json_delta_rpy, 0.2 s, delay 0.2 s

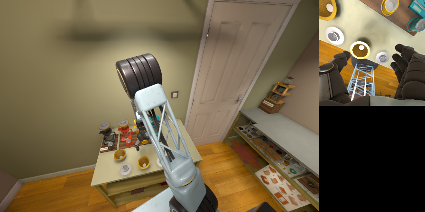R 568 12 206, 1 -2 -100, 16 -99 2, 123, tips 0 -74 176, 30 72 178, 0 72 178, -30 73 178. Base. Camera 18 163 999, 73 -38 -58, -46 -89 0

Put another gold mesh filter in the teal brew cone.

{"arm": {"position": {"x": -20.0, "y": 16.2, "z": -35.4}}}
